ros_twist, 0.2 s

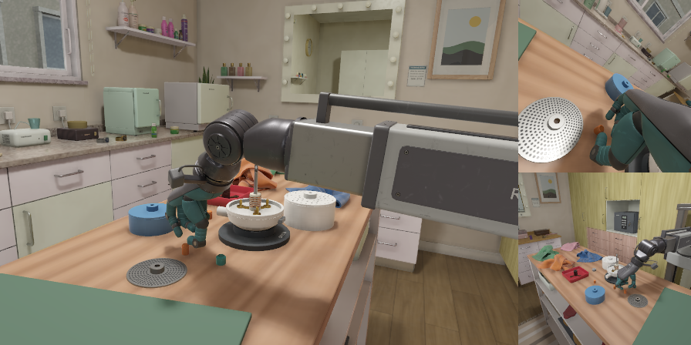R 715 -55 22, 0 -1 -100, 91 -41 0, 11, tips 17 27 104, 17 69 105, 6 36 87, -8 32 78, -18 32 70. Base. Camera 368 434 284, 39 -90 -22, -92 -40 3

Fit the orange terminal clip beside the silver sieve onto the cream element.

twist: {linear: {x: 0.000, y: -0.001, z: -0.053}, angular: {x: 0.00, y: 0.00, z: 0.00}}
gripper: {position: 0.005}
thumb: {thumb_x: 0.003, thumb_y: 0.025, thumb_z: -0.002}
index: {index_x: 0.001, index_y: -0.021, index_z: 0.000}
middle: {middle_x: 0.000, middle_y: 0.000, middle_z: 0.000}
ring: {ring_x: 0.000, ring_y: 0.000, ring_z: 0.000}
little: {little_x: 0.000, little_y: 0.000, little_z: 0.000}
cmd_vel: {linear: {x: 0.000, y: 0.000}, angular: {z: 0.00}}
